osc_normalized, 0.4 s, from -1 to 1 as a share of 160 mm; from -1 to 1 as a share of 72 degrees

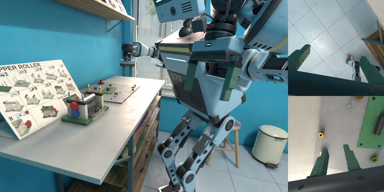R 270 -490 134, 1 -1 -100, 98 -20 1, 33. L 350 394 267, 19 8 -98, 1 -100 -8, 110. Base. Camera 643 670 370, -39 -86 -32, -91 40 4

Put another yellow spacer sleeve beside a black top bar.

[-0.432, -0.377, -0.088, 0.000, 0.001, 0.040, 0.39, 0.000, 0.000, 0.000, 0.000, 0.000, 0.000, -1.00, 0.000, 0.000, 0.000]
